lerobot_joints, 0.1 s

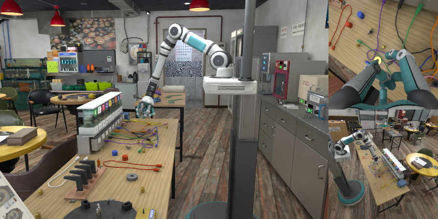R joints 22 52 105 62 35 42, 586 -73 1000, 25 45 -86, -43 -74 -51, 39, tips 0 28 100, 20 -7 146, 16 22 108, -16 22 109, -19 -7 147. Torso joints 919. Base. Camera 238 1642 1418, 11 -97 -21, -99 -11 -1
{"j1.pos": 21.8, "j2.pos": 52.0, "j3.pos": 105.0, "j4.pos": 62.1, "j5.pos": 35.2, "j6.pos": 42.3, "grip.pos": 25, "thumb_x.pos": 0.0, "thumb_y.pos": 27.8, "thumb_z.pos": 99.6, "index_x.pos": 19.7, "index_y.pos": -6.6, "index_z.pos": 146.1, "middle_x.pos": 16.0, "middle_y.pos": 22.1, "middle_z.pos": 108.2, "ring_x.pos": -15.9, "ring_y.pos": 22.1, "ring_z.pos": 108.6, "little_x.pos": -19.2, "little_y.pos": -6.7, "little_z.pos": 146.7, "t1.pos": 919.2, "forward.pos": 0.0, "left.pos": 0.0, "turn_left.pos": 0.0}

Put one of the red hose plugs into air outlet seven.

{"j1.pos": 18.0, "j2.pos": 51.7, "j3.pos": 105.6, "j4.pos": 58.7, "j5.pos": 36.9, "j6.pos": 40.0, "grip.pos": 24, "thumb_x.pos": 0.0, "thumb_y.pos": 27.8, "thumb_z.pos": 98.8, "index_x.pos": 19.6, "index_y.pos": -6.5, "index_z.pos": 146.1, "middle_x.pos": 16.1, "middle_y.pos": 22.1, "middle_z.pos": 108.5, "ring_x.pos": -16.1, "ring_y.pos": 22.2, "ring_z.pos": 108.8, "little_x.pos": -19.9, "little_y.pos": -6.4, "little_z.pos": 147.0, "t1.pos": 919.2, "forward.pos": 0.0, "left.pos": 0.0, "turn_left.pos": 0.0}
